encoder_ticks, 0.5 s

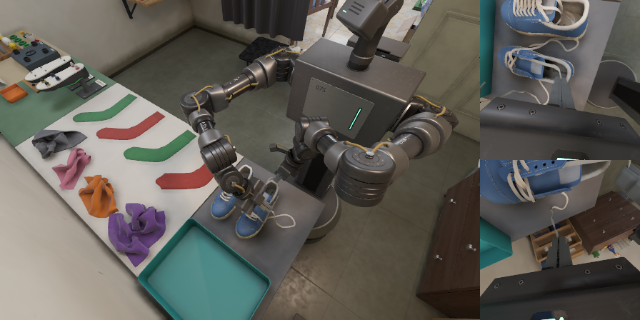R joints 87 19 -83 90 -67 24 75, 499 4 181, -27 56 -78, -96 -9 26, 1. L joints 106 -8 -104 129 -70 -19 138, 360 -49 140, 27 -24 -93, -96 -8 -26, 0. Torso joints 719. Base. Camera 767 148 920, -41 -39 -83, -65 76 -4
3039,2267,1102,3069,1283,2316,2903,1,3250,1956,867,3513,1257,1836,3620,0,719,0,0,2048

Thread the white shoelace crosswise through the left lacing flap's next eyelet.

2990,2278,1094,3043,1311,2313,2874,0,3251,1956,867,3513,1257,1836,3620,0,719,0,0,2048
